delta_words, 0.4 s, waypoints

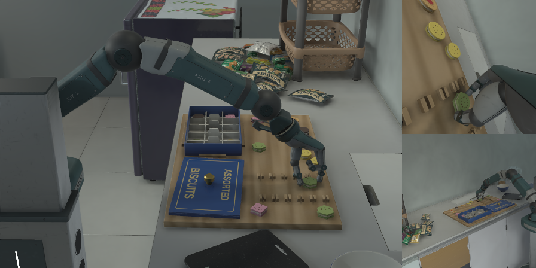R 272 746 1256, 8 96 -28, 95 0 31, 23, tips 15 20 125, 15 73 126, 6 44 74. Base. Camera 783, 0 44 90, 100 1 0

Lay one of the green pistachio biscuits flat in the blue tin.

R left 22 up 56 away 18 tipnear 1 ccw 2 close 15t500504499i501497499m500500497 B500500500
